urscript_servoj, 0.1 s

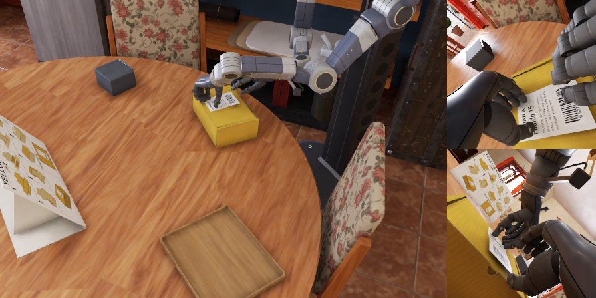R joints -56 7 3 88 -80 -71 61, 484 -17 119, 62 -40 -67, 75 6 66, 43, tips 15 18 125, 21 75 125, 4 76 125, -12 76 122, -27 78 109. L joints -8 53 -14 47 44 -80 -63, 592 -25 100, 0 -1 -100, -17 98 -1, 33, tips 15 -22 124, 21 -70 126, 4 -71 125, -13 -71 122, -28 -73 109. Torso joints 600. Base. Camera 1171 1096 1038, -36 -64 -68, -88 48 2
servoj([-0.9849, 0.1282, 0.0486, 1.5401, -1.3975, -1.2463, 1.0727]) # right
rq_move(142) # right
set_thumb([0.015, 0.018, 0.125]) # right
set_index([0.021, 0.075, 0.125]) # right
set_middle([0.004, 0.076, 0.125]) # right
set_ring([-0.012, 0.076, 0.122]) # right
set_little([-0.027, 0.078, 0.109]) # right
servoj([-0.1326, 0.9235, -0.2469, 0.8116, 0.7740, -1.4016, -1.0929]) # left
rq_move(167) # left
set_thumb([0.015, -0.022, 0.124]) # left
set_index([0.021, -0.070, 0.126]) # left
set_middle([0.004, -0.071, 0.125]) # left
set_ring([-0.013, -0.071, 0.122]) # left
set_little([-0.028, -0.073, 0.109]) # left
set_torso([0.600])
set_base([0.000, 0.000, 0.0000])

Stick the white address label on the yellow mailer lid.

servoj([-0.9723, 0.0125, 0.0513, 1.6732, -1.3825, -1.2370, 1.0503]) # right
rq_move(154) # right
set_thumb([0.015, 0.024, 0.124]) # right
set_index([0.020, 0.073, 0.125]) # right
set_middle([0.004, 0.075, 0.125]) # right
set_ring([-0.012, 0.075, 0.122]) # right
set_little([-0.027, 0.077, 0.109]) # right
servoj([-0.1320, 0.9211, -0.2492, 0.8004, 0.7683, -1.3963, -1.0972]) # left
rq_move(154) # left
set_thumb([0.015, -0.019, 0.125]) # left
set_index([0.021, -0.071, 0.126]) # left
set_middle([0.003, -0.073, 0.126]) # left
set_ring([-0.012, -0.070, 0.122]) # left
